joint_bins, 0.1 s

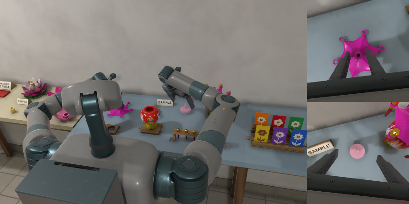R joints 84 16 -79 79 -125 96 85, 785 -94 79, 41 -20 -89, -44 -90 0, 119. L joints 74 45 -70 93 -117 78 38, 762 289 38, 44 -6 -90, -14 -99 0, 48. Torso joints 573. Base. Camera -435 -322 928, 79 26 -56, 26 -96 -8

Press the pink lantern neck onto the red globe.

127 128 128 126 127 127 127 237 128 128 128 128 128 128 128 95 128 128 128 128
